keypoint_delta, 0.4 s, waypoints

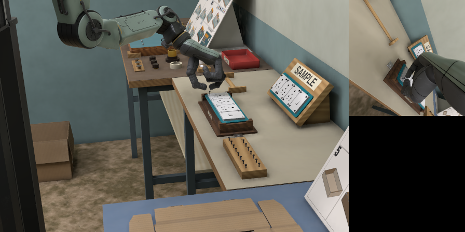R 82 564 1696, 6 90 -43, 99 0 14, 0, tips 22 44 129, 25 69 130, 8 52 89, -14 49 79. Base. Camera 619, -2 36 93, 100 4 0

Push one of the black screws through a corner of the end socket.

R494510498500500500500500500t499500500i499500500m500500500r500500499 B500500500
